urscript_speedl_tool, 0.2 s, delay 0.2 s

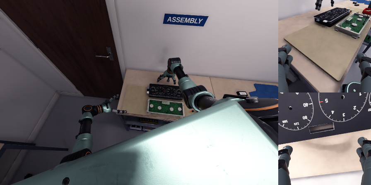R 240 760 549, 1 100 5, -97 0 24, 126, tips 0 -75 145, 12 74 147, -12 74 146. L -142 750 333, 79 42 44, 49 0 -87, 126, tips 0 75 145, 12 -74 147, -12 -74 147. Base. Head -20 60. Camera 828, 0 87 50, 100 0 0

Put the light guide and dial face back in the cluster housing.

speedl(in_tool([0.060, -0.020, -0.001, 0.04, 0.07, 1.22]), a=5) # right
rq_move(0) # right
set_thumb([0.000, 0.000, 0.000]) # right
set_index([0.000, 0.000, 0.000]) # right
set_middle([0.000, 0.000, 0.000]) # right
speedl(in_tool([0.000, 0.000, 0.000, 0.00, 0.00, 0.00]), a=5) # left
rq_move(0) # left
set_thumb([0.000, 0.000, 0.000]) # left
set_index([0.000, 0.000, 0.000]) # left
set_middle([0.000, 0.000, 0.000]) # left
set_base([0.000, 0.000, 0.00])
set_head([0.00, 0.00])
